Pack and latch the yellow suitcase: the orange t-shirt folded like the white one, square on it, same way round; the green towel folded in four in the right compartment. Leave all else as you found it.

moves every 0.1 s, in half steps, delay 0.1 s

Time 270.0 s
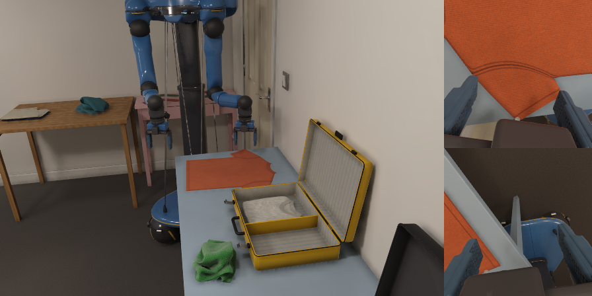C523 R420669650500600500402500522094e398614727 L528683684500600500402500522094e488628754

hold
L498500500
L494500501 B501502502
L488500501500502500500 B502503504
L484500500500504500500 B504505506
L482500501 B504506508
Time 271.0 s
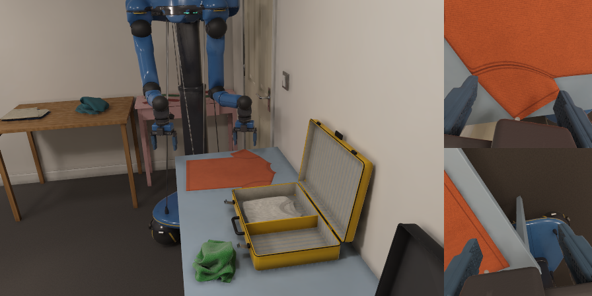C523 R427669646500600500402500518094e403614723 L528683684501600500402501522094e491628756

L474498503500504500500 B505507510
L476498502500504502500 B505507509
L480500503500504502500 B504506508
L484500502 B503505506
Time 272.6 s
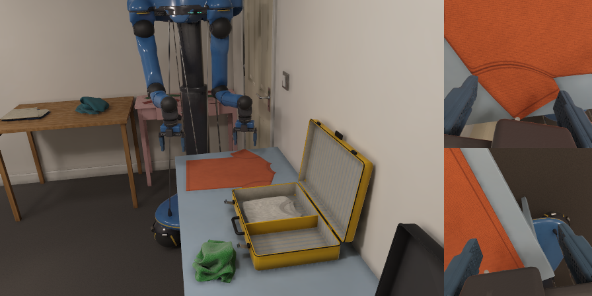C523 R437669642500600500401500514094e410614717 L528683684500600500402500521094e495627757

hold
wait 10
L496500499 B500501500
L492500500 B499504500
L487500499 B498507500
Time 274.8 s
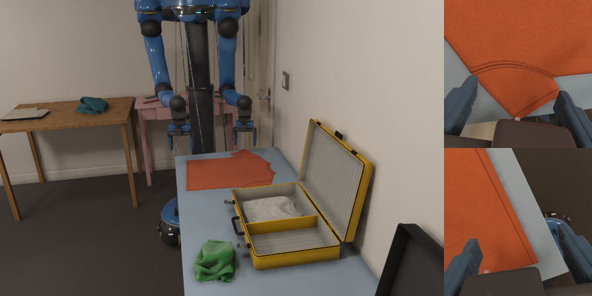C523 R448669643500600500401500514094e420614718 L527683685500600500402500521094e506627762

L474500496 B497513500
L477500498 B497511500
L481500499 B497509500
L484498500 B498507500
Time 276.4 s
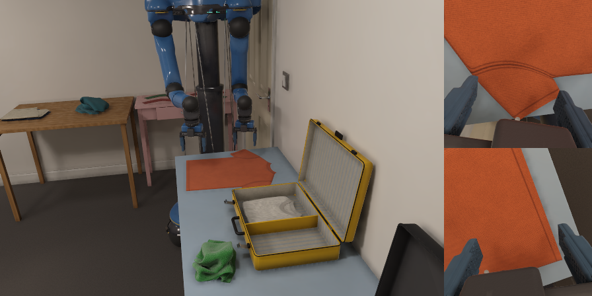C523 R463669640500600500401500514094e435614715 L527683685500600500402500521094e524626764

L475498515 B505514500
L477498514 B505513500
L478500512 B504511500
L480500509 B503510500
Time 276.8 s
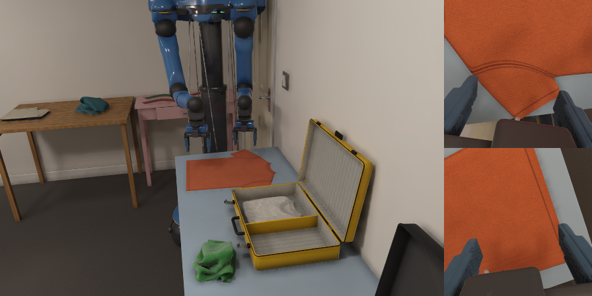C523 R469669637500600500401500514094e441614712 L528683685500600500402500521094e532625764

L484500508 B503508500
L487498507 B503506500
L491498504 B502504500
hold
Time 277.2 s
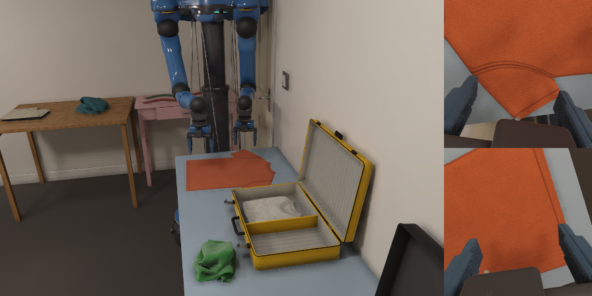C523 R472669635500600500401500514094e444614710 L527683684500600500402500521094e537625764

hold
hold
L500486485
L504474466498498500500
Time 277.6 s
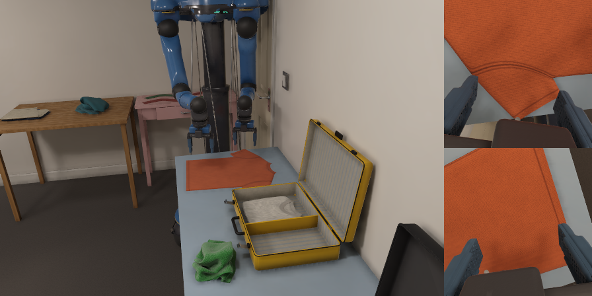C523 R472669635500600500401500514094e445614710 L527682684500600500402500521094e538625764

L507464449496496501500
L510456435496494501500
L511452429498494500500
L509452432498494499500
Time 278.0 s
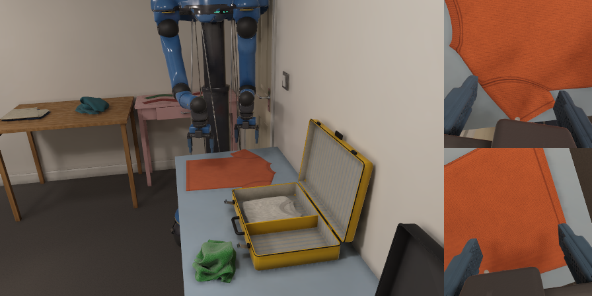C523 R472669635500600500401500514094e444614710 L529674672499600498402500518094e536627754

L507454432496494499500
L509456430496494501500
L509456430496496501500
L509456430496496501500
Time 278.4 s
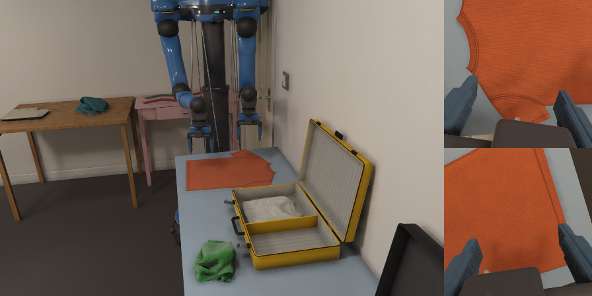C523 R472669635500600500401500514094e445614710 L531664656499600495401500514094e535628738

L509458430498494500500
L508460428498494499500
L508460428496496499500
L508462428496496501500
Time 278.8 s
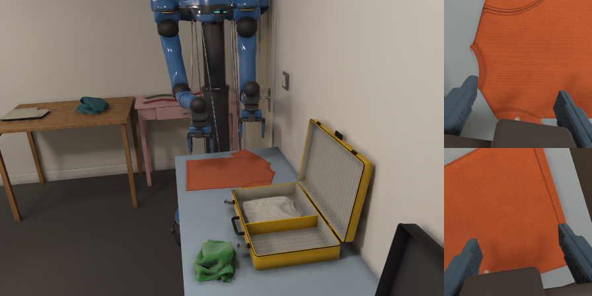C523 R472669635500600500401500514094e445614710 L533654640500600493400500510094e534626720

L508464426
L508464426498496499500
L508464426498496499500
L508462428498496500500
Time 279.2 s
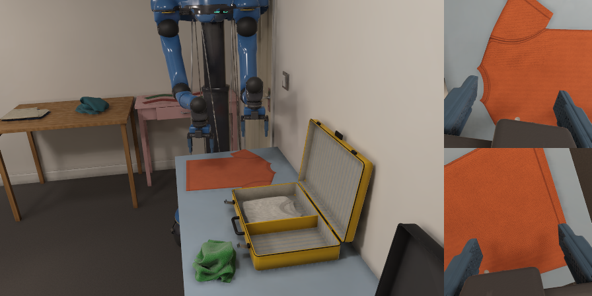C523 R472669635500600500401500514094e445614710 L535646624500600492400500507094e535621704

L506460428498496500500
L506462426498496500500
L505464424498496500500
L506468428498496500500
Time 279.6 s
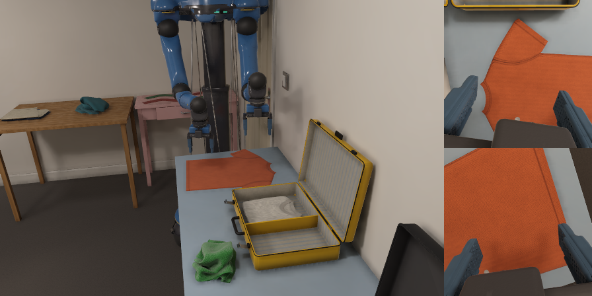C523 R472669635500600500401500514094e445614710 L537638607500600491400500504094e536612688

L506476443
L502482460498498499500
L501490481
L499496496498500500500
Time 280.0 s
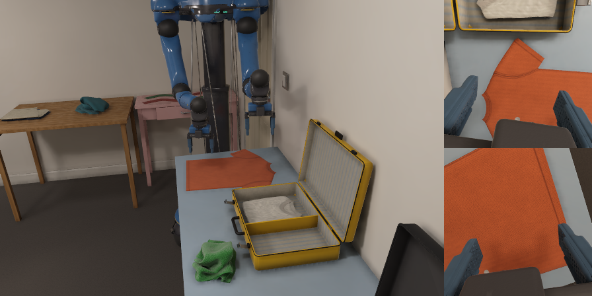C523 R472669635500600500401500514094e445614710 L538633595500600490400500502094e536603677

hold
hold
R499498496500492500500 L502504500500506500500
R496496493500484500494 L502508500500512500494
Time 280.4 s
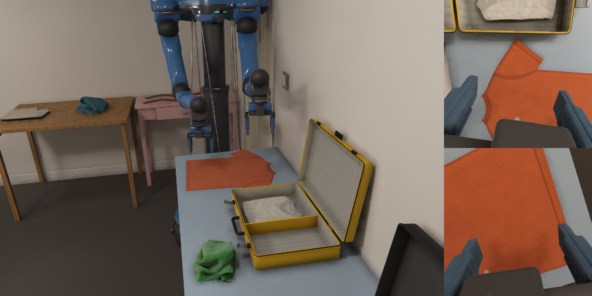C523 R472669635500600500401500513094e445614710 L538633595500599490400500503094e536603677

R493494487500478500500 L500510500501518498500
R490494486500472500490 L500512500501524498491
R490494486500470500500 L501514498502526500500
R492492485500470500486 L502516500502524500500
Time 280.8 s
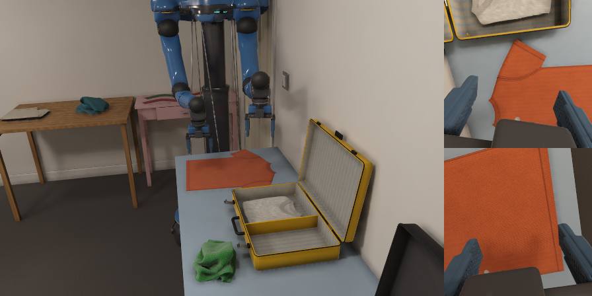C523 R470668632500600500400500495089e444613708 L538636595499600491402501518092e536603677

R492492484500468500500 L502514500500524498496
R492494484500468500496 L502514500500526498493
R492494485500470500500 L502514500502526500500
R490492486500470500497 L502514500502524500496
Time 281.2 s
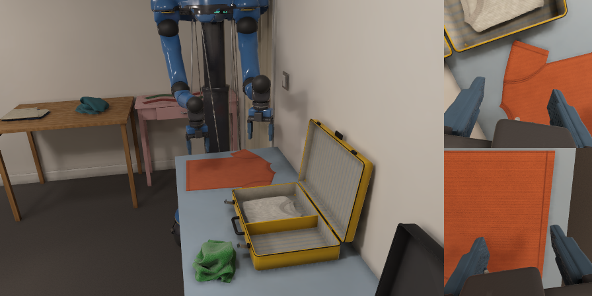C523 R468667628500600500404500471076e444611705 L538640595498600492407502537078e537603677

R490492484500470500500 L501514498501524498500
R492494485500470500496 L500514500501524498496
R492492485500470500500 L500512500501524498500
R492492484500470500496 L502514500502526500497
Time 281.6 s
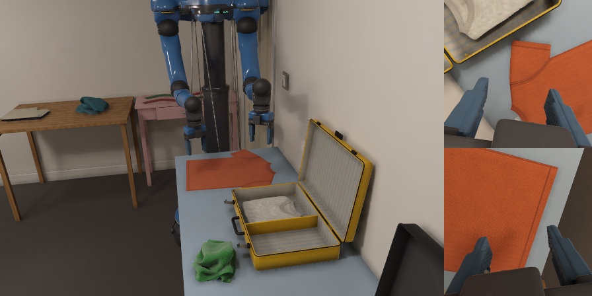C523 R467665625500600500414500449069e444609702 L539643594498600493416502554070e537602676

R492494485500468500500 L501514498500526500500
R490492486498468500496 L502514500500524498496
R490492484498470500500 L502514500501524498500
R492494485500470500496 L502514500502524500497
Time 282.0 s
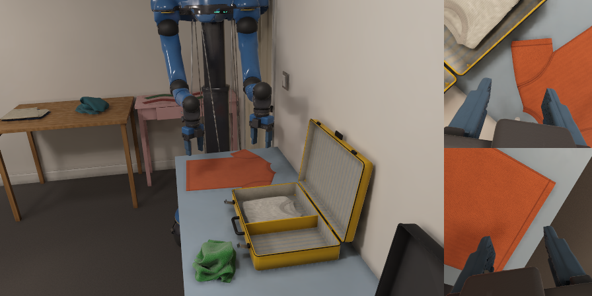C523 R464664621500600500429500430061e443607699 L539646594498600495428502569063e537602676

R492494485500470500500 L502514500502524500500
R492492484500470500496 L502514500501526498496
R492492484500470500500 L501512498500526498500
R490492486500470500496 L501512498500524498496
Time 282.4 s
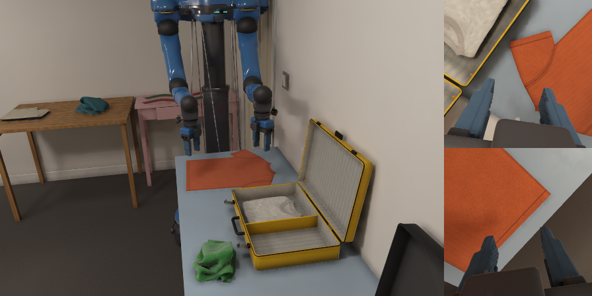C523 R463662618500600500447500415053e443604696 L539650594498600496443502582056e537601675

R490492486500470500500 L502514500502524500500
R492494485500468500496 L502514500502526500497
R492494485500468500500 L502514500501526498500
R492492484500470500496 L502514500501524498496
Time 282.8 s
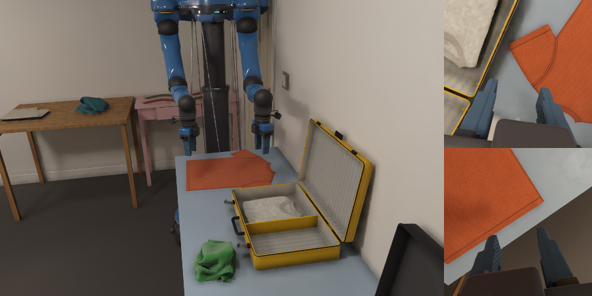C523 R461661614500600500469500405045e443602692 L540653593499600498460502592049e537601675

R492492484500470500500 L502514500502524500500
R492492485498470500497 L502514500502524500497
R490492486498470500500 L502514500500524498500
R490494486500470500500 L500512500500524498500
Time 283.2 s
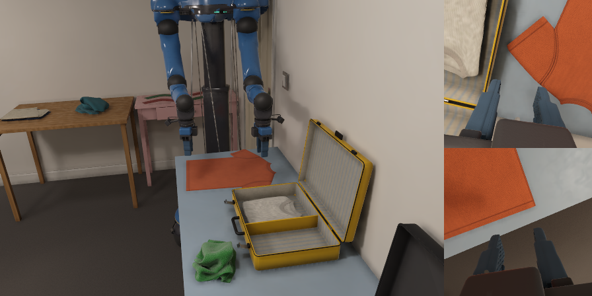C523 R459660611500600500493500400038e442599689 L540656593499600499478501598042e537600674

R493494489500476500500 L500510500502520500500
R496496493500484500500 L501506498500512500500
L502504500500506500500
R500498498500498500497 L500502502500502500497
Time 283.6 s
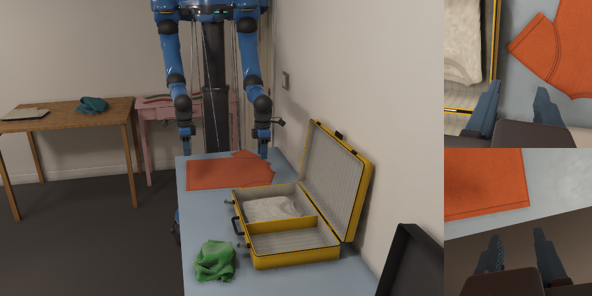C523 R457659608500600500509500400038e442596687 L541658593500600500491500600042e537599673

R500498500500500500500 L500498500500500500497
L499498502500500500497
L498498500500500500497
R500500502 L500500500
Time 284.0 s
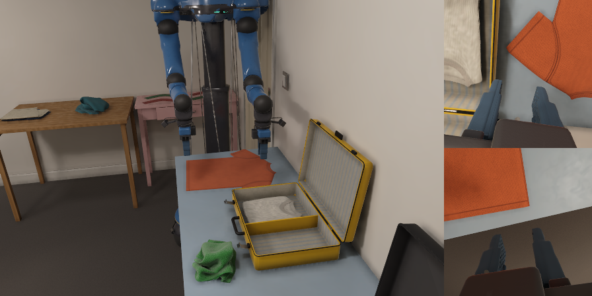C523 R457658608500600500509500400035e442596687 L540658593500600500491500600039e537599673

hold
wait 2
R500502500 L500502502
R500512500e500512500 L500512502e499514502
R500524500e500528500 L500526500e498528500
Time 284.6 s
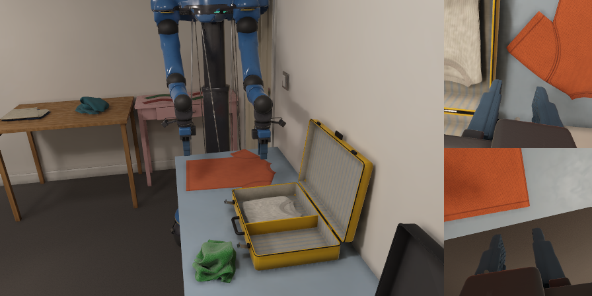C523 R458659608500600500509500400035e442596687 L541659593500600500491500600039e537599673

R500538500e500540500 L500538500e498540500
R500546500e500542500 L500546498e498542500
R500552500e500542500 L500552500e500542500
R500546500e500540500 L500544500e500542500
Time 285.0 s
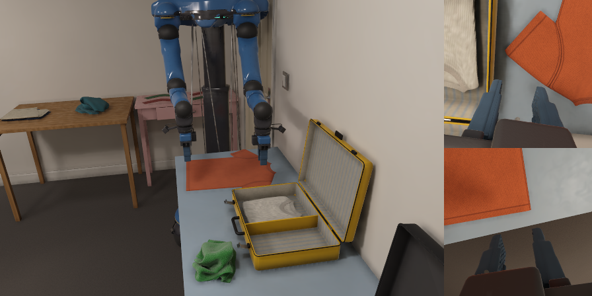C523 R458667608500600500509500400035e442603687 L541667593500600500491500600039e537607673

R500542500e500542500 L499542502e500542500
R500540502e500542500 L499540502e498542500
R500538502e500542500 L500540500e500540500
R500540500e500542500 L500540500e500540500
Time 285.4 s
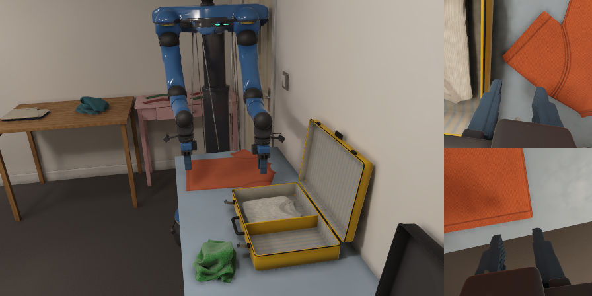C523 R458677608500600500509500400035e442613687 L540677593500600500491500600039e537616673

R500542500e500542500 L500540500e500542500
R500540500e500542500 L500540500e500542500
R500540500e500542500 L500540500e500542500
R500538500e500542500 L500538502e500542502
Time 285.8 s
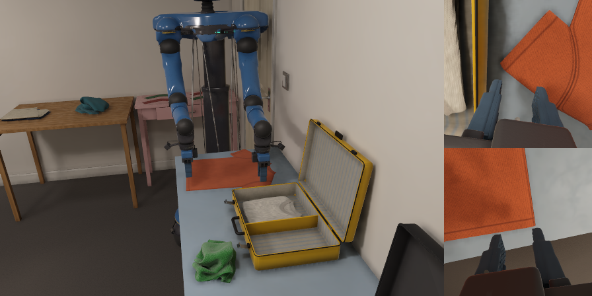C523 R458687608500600500509500400035e442622687 L540687593500600500491500600039e537625673

R500530500e500542502 L500530502e500542502
R500518502e500532502 L500518500e500532500
hold
hold
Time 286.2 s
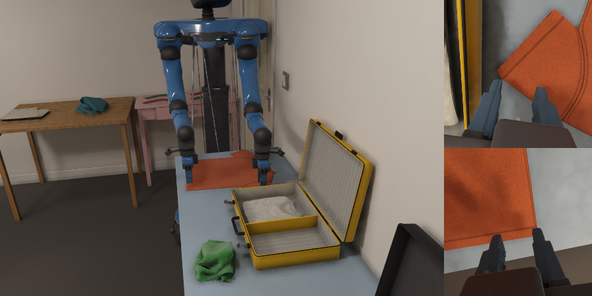C523 R458693608500600500509500400035e442631687 L540694593500600500491500600039e537634673

hold
hold
hold
R498506499 L500506500
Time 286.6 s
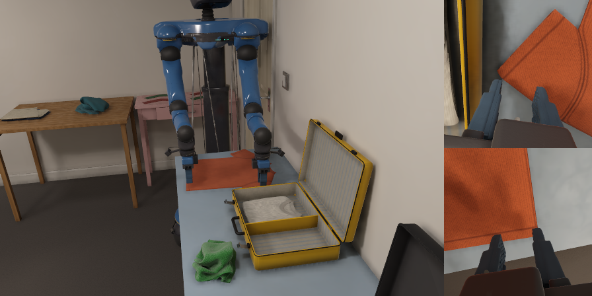C523 R458693608500600500509500400035e442631687 L540693593500600500491500600039e537634673

R498512499 L500512502
R498516500 L499518502
R498520500 L499522502
R498524500 L499522502
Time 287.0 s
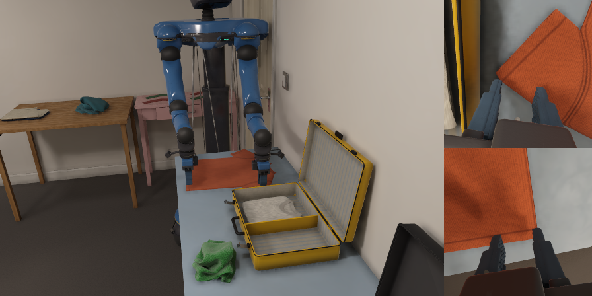C523 R457696608500600500509500400035e442630686 L540696593500600500491500600039e537634673

R498522499 L500520500
R498516499 L500518500
R500510500 L500512500
R500506500
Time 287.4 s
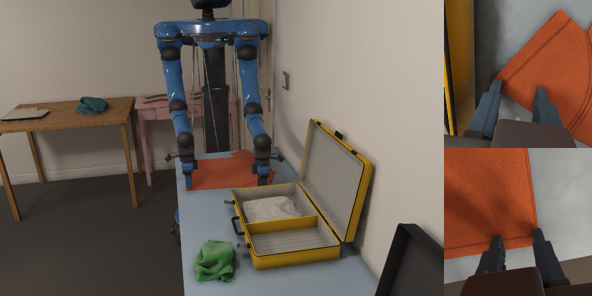C523 R457700608500600500509500400035e442629685 L540701593500600500491500600039e537634673

hold
hold
hold
R500502502 L500502500
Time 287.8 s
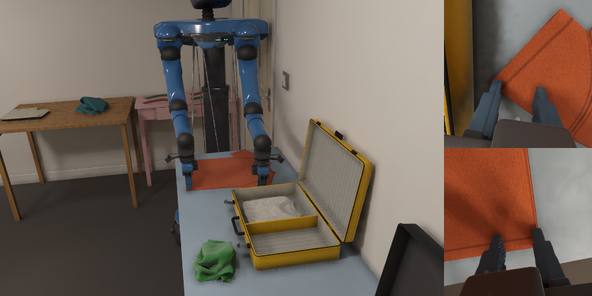C523 R457701608500600500509500400035e442629685 L540701593500600500491500600039e537634673

L500504500
R500502500
R500502500 L498502500
R500502500
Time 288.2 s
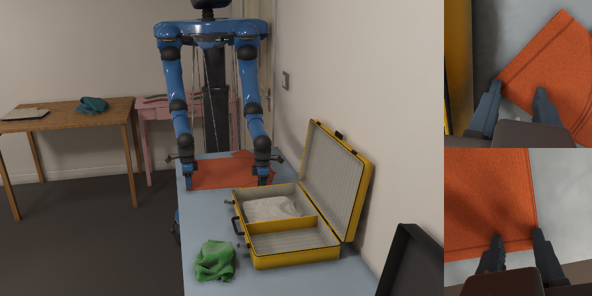C523 R457702608500600500509500400035e442629685 L540702593500600500491500600039e537634673

R500502500 L500502500
R500502500 L500504500
R500502500
R500502500 L500502502
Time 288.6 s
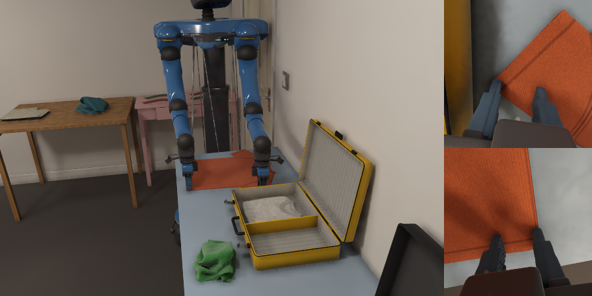C523 R457702608500600500509500400035e442629685 L540703593500600500491500600039e537634673

R500502500
R500504500 L500504500
hold
hold
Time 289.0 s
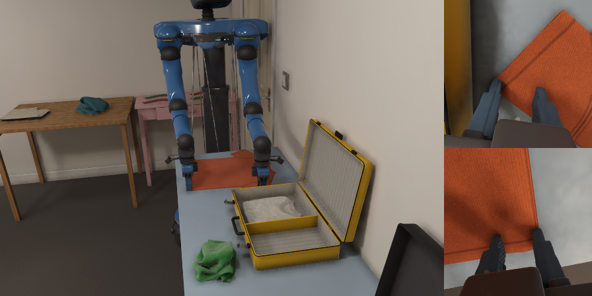C523 R457703608500600500509500400035e442628685 L540703593500600500491500600039e537633673

hold
R500504500
L500504502
R500506500
L500506500
R500506502500500500496 L500506502502500500495
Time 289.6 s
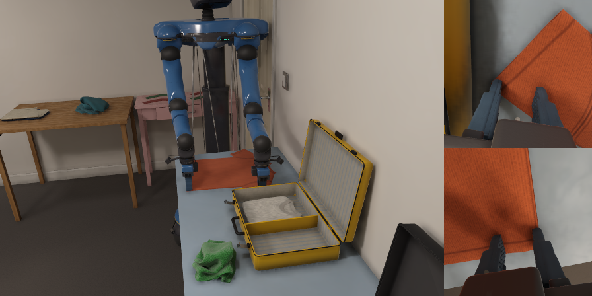C523 R457703608500600500509500400035e442628684 L540703593500600500491500600039e537634673

R499506504 L499506504
R500506506500500500490 L500506506500500500490
R500508508 L500506508
R500508508500500500490 L501506510502500500490
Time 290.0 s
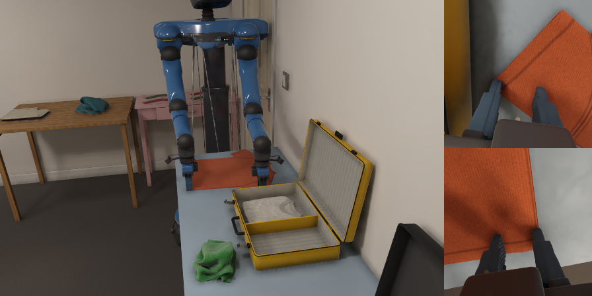C523 R457703608500600500509500400030e442629685 L540703594500600500491500600039e537634673

R500506508 L500506508502500500494
R500506506500500500497 L500506506500500500490
R500508506 L500506506
R500508506502500500495 L500508508502500500493
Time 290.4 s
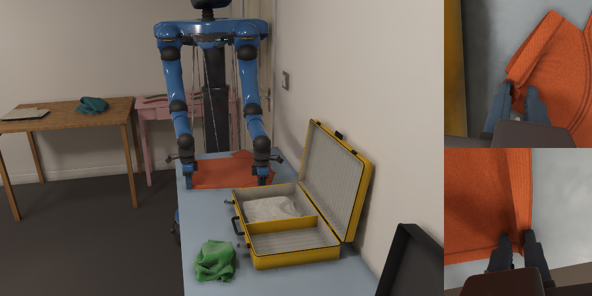C523 R457703610500600500509500400017e442631687 L540703595500600500491500600019e537636675

R498506509502500500500 L498508509
R498506509500500500494 L498508509500500500494
R498508509500500500494 L498508509500500500494
R500508508 L500508508
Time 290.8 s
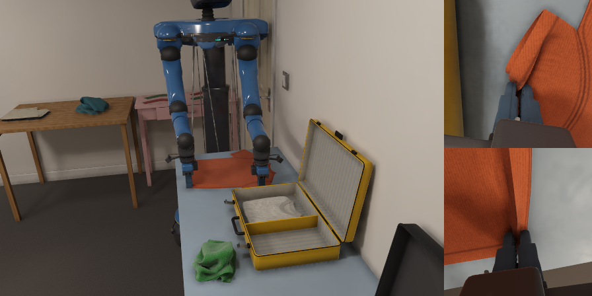C523 R457703611500600500509500400006e441633689 L540703597500600500491500600006e537637676

hold
hold
R500508502502500500490 L500508502502500500490
hold
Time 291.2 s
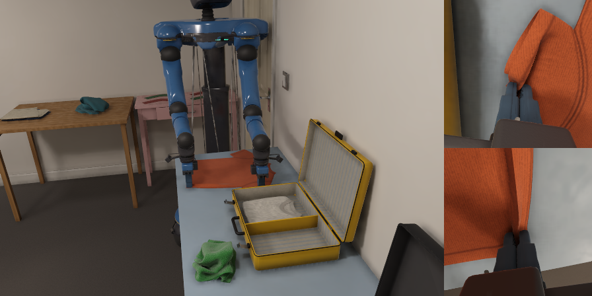C523 R457703611500600499509499400006e441634690 L540703597500600499491501600006e537638677

hold
hold
R499502502500500500500 L501496504
R499496504498500500500 L500482506500500500500
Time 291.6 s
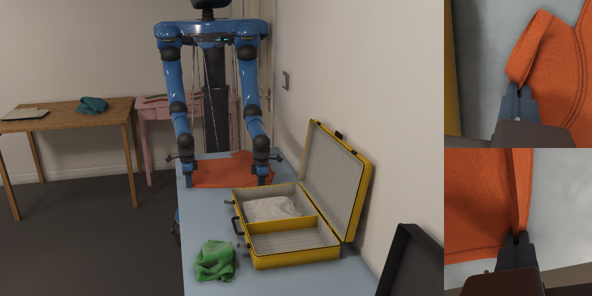C523 R457703612500600500509500400004e441634689 L540703598500600500491500600004e537638677

R500488506496500499500 L499466511496500499500
R500480506494500500500 L499456519494500500500
R499480511487500499500 L497456530491500498500
R499482513483500498500 L496460534489500499500
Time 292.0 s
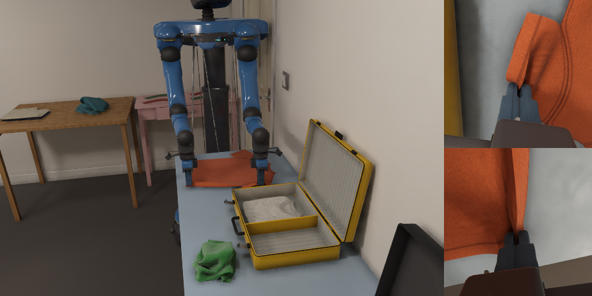C523 R456700612500600495509495401004e440637693 L540695601501600496491504600004e537642682

R499486513481502499500 L497468538489500499500
R499488513481502499500 L496472540487500499500
R499490513484500500500 L497476544487500499500
R500490515485500500500 L497478546489500499500
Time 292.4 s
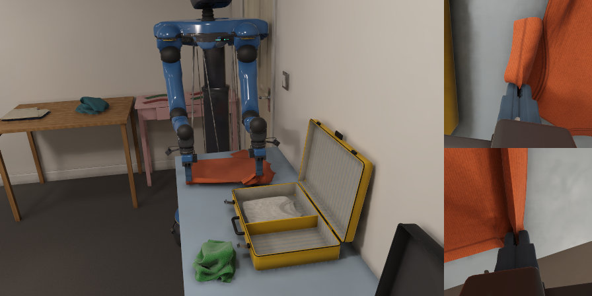C523 R456697616502598481508481402004e439646703 L539688609502599486491514599004e536650693

R500492515485500498500 L495484547489500499500
R498494515483500498500 L496488549490502501500
R498494515484500500500 L496490549490502501500
R498496517485500500500 L496490549489500499500
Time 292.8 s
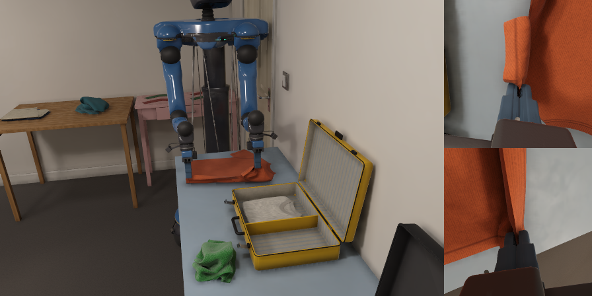C523 R456695619502595470508470405004e437652712 L538684620502598478492522597004e535656706

R500498515485500500500 L496494549491500498500
R500498515485500498500 L496498549492500500500
R500498515485500498500 L496502549490500501500
R498500517485500500500 L496504550489500499500
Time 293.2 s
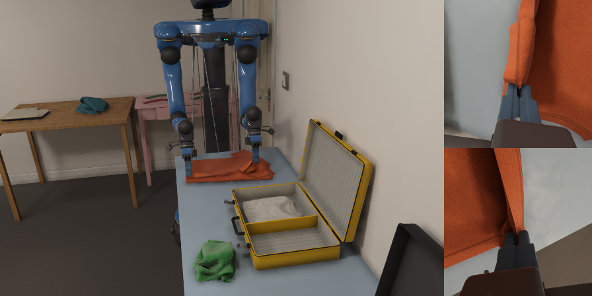C523 R456694622503591459507459409004e436656721 L537683631502596471492529595004e535661719

R498502517485500500500 L496504550489500499500
R498502515483500498500 L496506549489500499500
R500502515483500498500 L495512547489500499500
R500504515484500500500 L497518546487500499500
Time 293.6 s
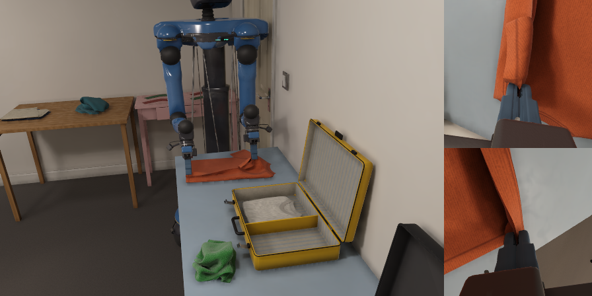C523 R455695626504586449507448415004e434660731 L536685642504593463492537592004e535663735

R498508515484500500500 L497520546487500499500
R500508515481500499500 L497522544487500499500
R499508513481500497500 L498526540487500499500
R499510513481500499500 L497530538487500499500
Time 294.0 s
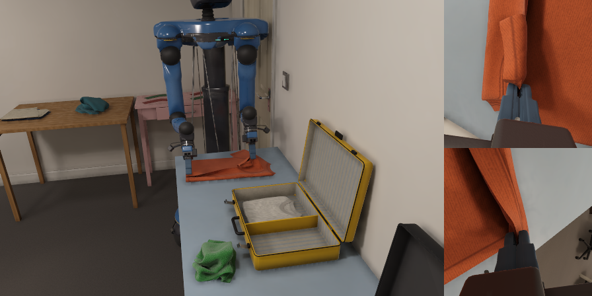C523 R455696629505578438507437422004e432662741 L535689652504589454493546589004e535662753

R499512511485500500500 L498536532487500499500
R500514506489500499500 L498540523492500500500
R499514504494500500500 L500536515496500501500
R500510502 L500528508
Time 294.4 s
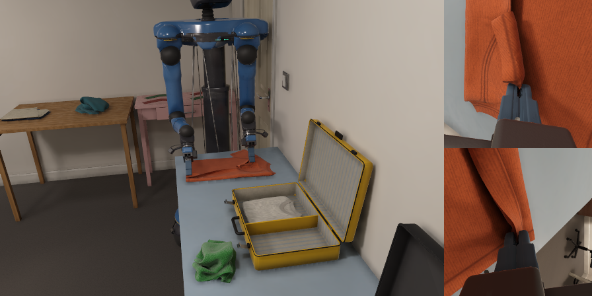C523 R455699631506571430506430429004e430663748 L535698658504585448493552585004e536659767

R500506500498500500500 L500514502
L500504500500500498500
hold
hold
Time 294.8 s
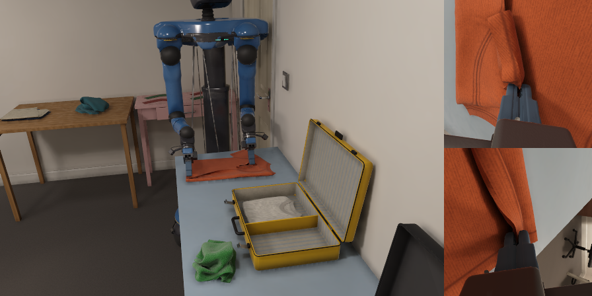C523 R455700631506570429506429430004e430663749 L535700659505585447493553585004e536658769

hold
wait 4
R501496496500500500510 L501498496500500500510
R500494492500500500518 L500496492500500500519
R500492492 L500494492
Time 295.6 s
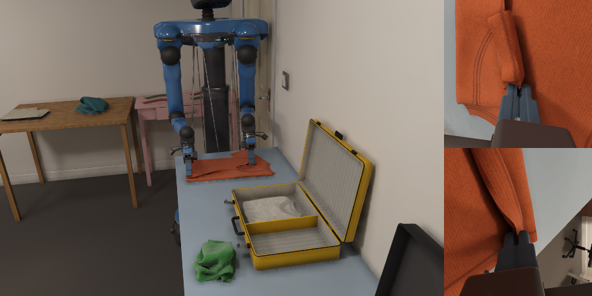C523 R455700631505571429506429430004e430663749 L535700658505585447493553585004e536658769

R501490496500500500516 L500492492500500500520
R500488500 L501488496
R500488502 L500488500
R500488506 L501488504
